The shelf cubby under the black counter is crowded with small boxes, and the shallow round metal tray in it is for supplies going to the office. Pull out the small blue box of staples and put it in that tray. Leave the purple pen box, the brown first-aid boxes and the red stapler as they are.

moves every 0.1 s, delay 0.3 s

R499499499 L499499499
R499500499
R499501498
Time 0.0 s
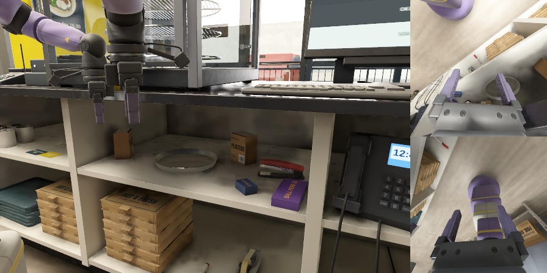C514 R471525380500600500534500406068e474463326 L434535434500600500466500594068e382468443

R499502498e500503501 Le501503500
R499504499e500505501 Le501504501
R500505499e500507502 Le501504501
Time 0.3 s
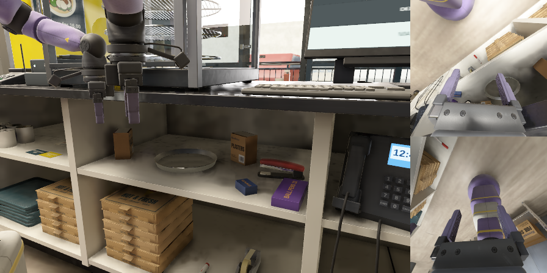C514 R471525380500600500534500406068e474464326 L434535434500600499466501594068e382468443

R500506499e501508501 L500498498e501504502
R499508498e501509501 Le501505502
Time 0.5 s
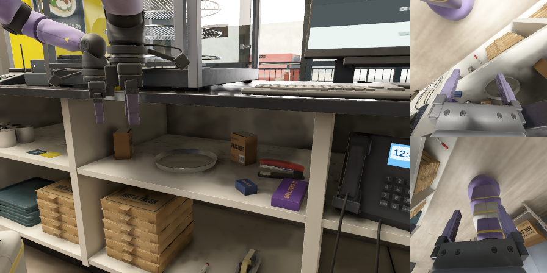C514 R470525380500600500534500406068e474464326 L434535434500600499466501594068e382468443

R499510498e501511501 L499499499e500506502
R499511499e501512502 Le500506502
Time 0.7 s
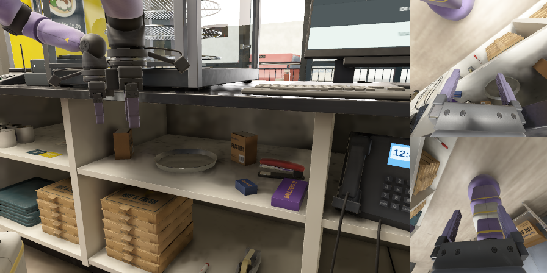C514 R471527380500600500534500406068e474465326 L434535434500600499466501594068e382469444

R499512499e501513502 Le500506502
R499513499e501515501 Le500507502
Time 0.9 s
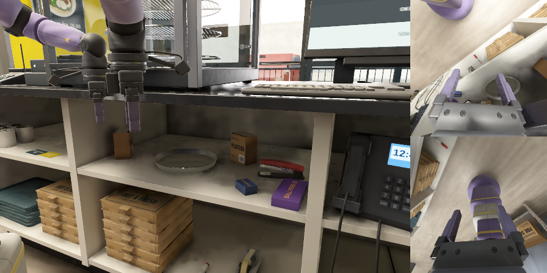C514 R471529380500600500534500406068e475467326 L435535434500600500466500594068e382469444

R499514498e501516501 Le500507502
R499515498e502517501 Le500508503
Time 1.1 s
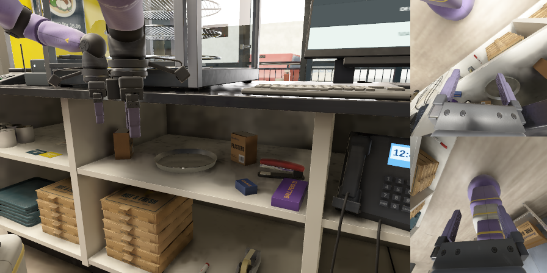C514 R471531380500600500534500406068e475470326 L434535434500600500466500594068e382470445

R499517499e502518502 L499498499e500508503
R499518499e502520502 Le500509502
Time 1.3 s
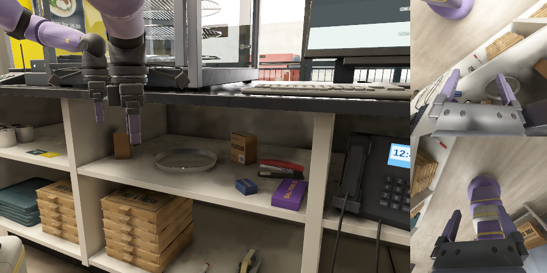C514 R471535380500600500534500406068e475473326 L434535434500600500466500594068e381471445

R499518499e502520501 Le500509502
R500518498e502521501 Le501509502
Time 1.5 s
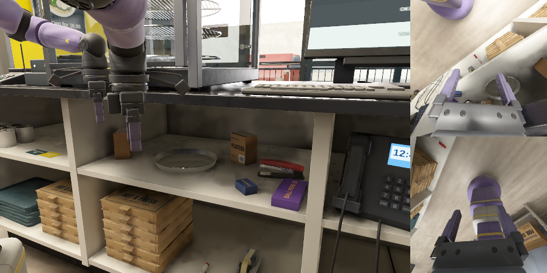C514 R471538380500600500534500406068e476477326 L434535434500600500466501594068e381472446

R500519498e502521501 Le501509502
R499521499e502521502 Le501509501
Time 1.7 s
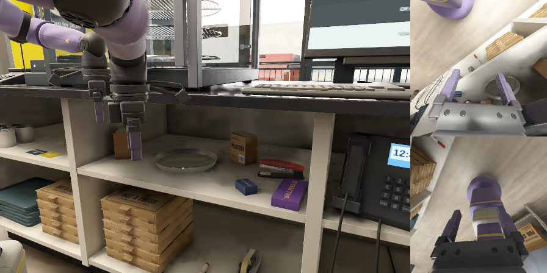C514 R470542380500600500534500406068e476481326 L434534434500600500466500594068e381474447

R499521499e502521502 Le500510501
R499521499e502522502 Le500510501
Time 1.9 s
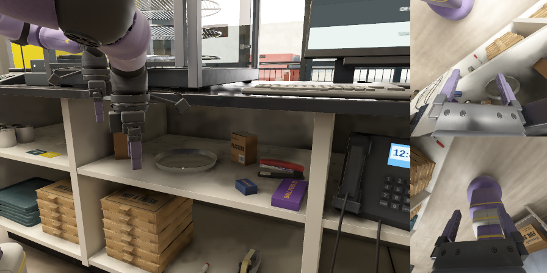C514 R471547380500600500534500406068e477486326 L434534434500600500466500594068e381475447

R499522499e502522502 Le500510501
R499520499e503521502 Le500511500
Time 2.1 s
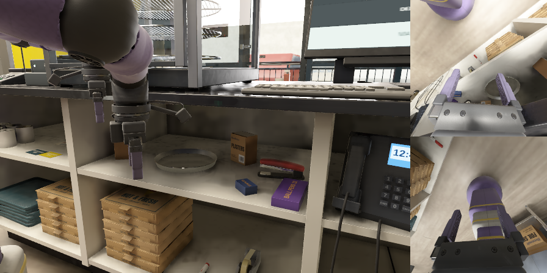C514 R471552380500600500533500406068e477491326 L434534434500600500466500594068e381476447

R499520499e503522501 Le500512500
R500520498e503523501 Le500512500
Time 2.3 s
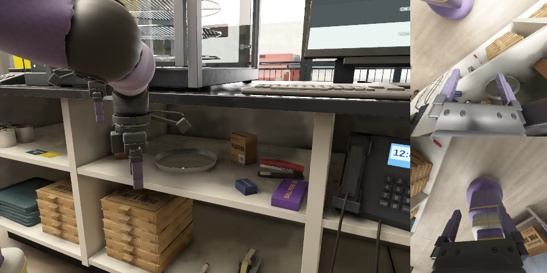C514 R471557380500600500534500406068e478495326 L434534434500600500466500594068e380477447

R500520499e503522501 Le501513500
R499519499e503522502 Le501513500
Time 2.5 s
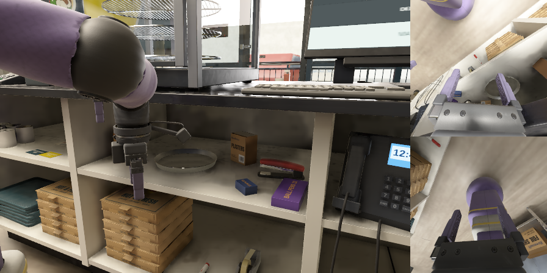C514 R470561380500600500534500406068e479500326 L434534434500600500466500594068e380479447

R499519499e503522502 Le501514499
R500519499e503522501 Le501515500
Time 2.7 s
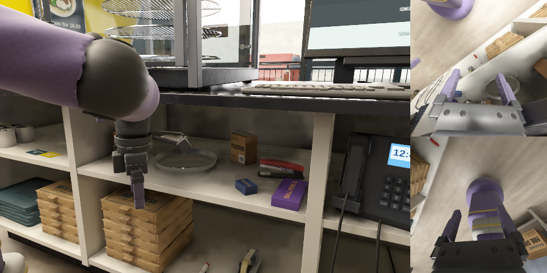C514 R471566380500600500534500406068e479505326 L434534434500600500466500594068e380481447

R499519499e503521501 Le501515500
R499519499e503521502 Le502516500
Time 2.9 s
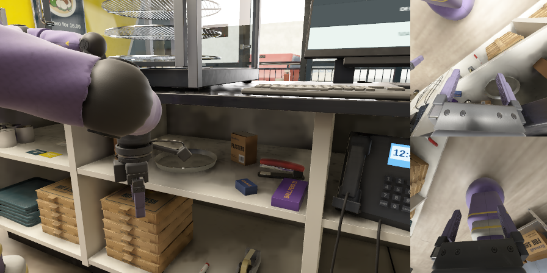C514 R471570380500600500534500406068e480510326 L435534434500600500466500594068e380482447

R499518499e504521501 Le502517500
R499518499e504521501 Le503518500
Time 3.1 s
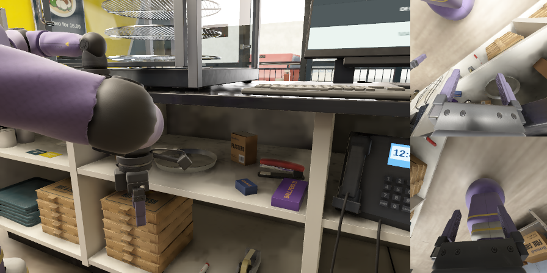C514 R471575380500600500534500406068e481515326 L434534434500600500466500594068e379485446

R499519499e504522501 Le503517500
R500518499e504522501 Le504517500
